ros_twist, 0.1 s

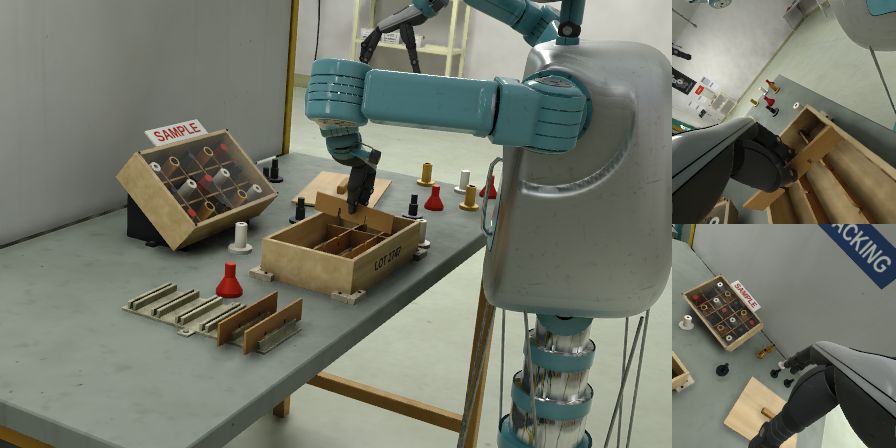R 452 -350 348, 0 0 -100, 100 0 0, 96, tips 15 -12 123, 21 106 124, 4 106 125. L 422 -53 115, 9 -5 -99, 17 98 -3, 0, tips 15 -40 124, 24 -53 125, 7 -54 125. Base. Camera -40 1622 628, 27 -91 -30, -95 -31 8

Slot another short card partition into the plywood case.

right_twist: {linear: {x: 0.000, y: 0.000, z: 0.000}, angular: {x: 0.00, y: 0.00, z: 0.00}}
right_gripper: {position: 0.096}
right_thumb: {thumb_x: 0.000, thumb_y: 0.000, thumb_z: 0.000}
right_index: {index_x: 0.000, index_y: 0.000, index_z: 0.000}
right_middle: {middle_x: 0.000, middle_y: 0.000, middle_z: 0.000}
left_twist: {linear: {x: -0.001, y: -0.002, z: -0.037}, angular: {x: 0.00, y: 0.00, z: 0.00}}
left_gripper: {position: 0.000}
left_thumb: {thumb_x: 0.000, thumb_y: 0.000, thumb_z: 0.000}
left_index: {index_x: 0.000, index_y: 0.000, index_z: 0.000}
left_middle: {middle_x: 0.000, middle_y: 0.000, middle_z: 0.000}
cmd_vel: {linear: {x: 0.000, y: 0.000}, angular: {z: 0.00}}
